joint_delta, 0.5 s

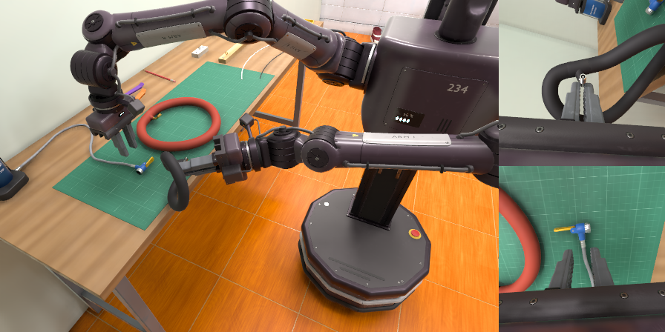R joints 131 28 119 55 69 57 -86, 457 -635 77, 0 0 -100, 100 3 0, 22. L joints 98 -20 -104 68 -4 -30 -149, 504 -421 133, 55 -83 -13, -23 0 -97, 5. Torso joints 506. Camera 822 -107 564, -63 -33 -71, -44 90 -3

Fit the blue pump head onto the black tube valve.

R436488485524490418452500 L500500500500499500500495
